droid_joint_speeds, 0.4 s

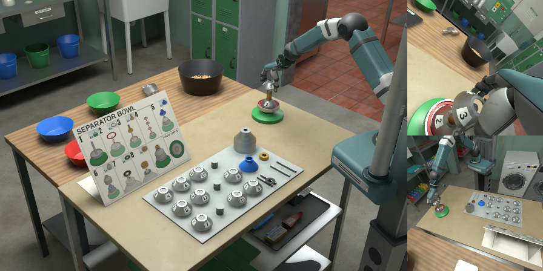R joints -5 46 84 13 0, 736 70 162, 1 0 -100, 100 8 1, 69, tips 16 5 124, 24 88 125, 7 89 125. Torso joints 755. Base. Camera -883 1121 1158, 76 -34 -55, -41 -91 0

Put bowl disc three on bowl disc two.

[0.00, 0.19, -0.02, -0.15, 0.01, 0.44, 0.000, 0.000, 0.000, 0.000, 0.000, 0.000, 0.000, 0.000, 0.000, 0.000, 0.000, 0.000, 0.000]
